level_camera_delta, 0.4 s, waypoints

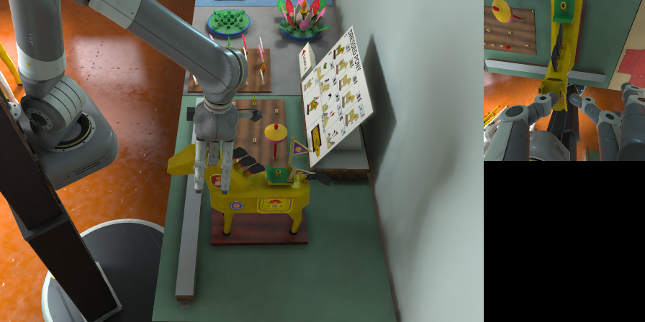R -82 859 735, -13 99 11, 3 11 -99, 20, tips 0 -23 176, 30 108 170, 0 20 178, -30 107 170. Base. Camera 1266, -1 78 63, 100 1 0

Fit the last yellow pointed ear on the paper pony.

R500485496499500500503t500499500i500516487m500502500r500517487 B500500500
